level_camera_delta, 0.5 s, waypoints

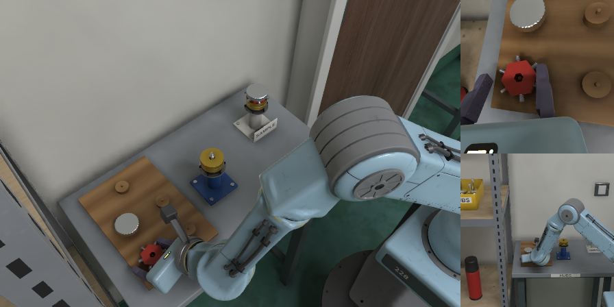R -136 771 343, -68 56 47, 57 1 82, 62. Camera 805, 0 80 59, 100 0 0

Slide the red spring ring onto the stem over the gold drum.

R500500500500500500451
